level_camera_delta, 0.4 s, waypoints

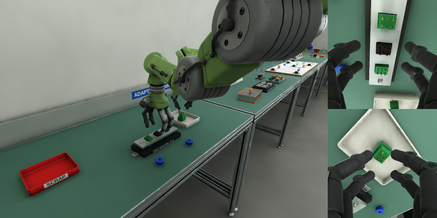R 96 374 919, 0 100 0, 99 0 11, 26, tips 18 -21 147, 18 21 147, -18 21 147, -18 -21 146. L -28 375 697, -1 100 -1, -76 0 65, 65, tips 18 40 147, 18 -40 147, -18 -40 147, -18 40 147. Base. Camera 459, 0 39 92, 100 0 0

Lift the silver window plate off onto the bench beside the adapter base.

R499499500500500500501t500500500i500500500m500500500r500500500 L499500504500508500501t500500500i500500500m500500500r500500500
